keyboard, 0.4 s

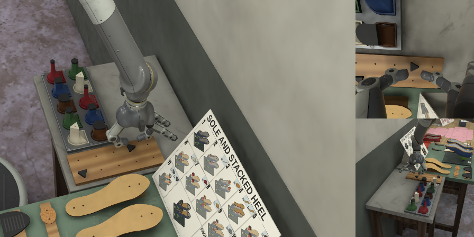R 26 1389 1139, 0 100 0, 93 0 38, 26, tips 0 -26 158, 30 125 157, 0 24 160, -30 125 157. Base. Camera 1437, 9 74 67, 99 -12 0

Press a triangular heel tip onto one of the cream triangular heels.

> d1 q1 x1
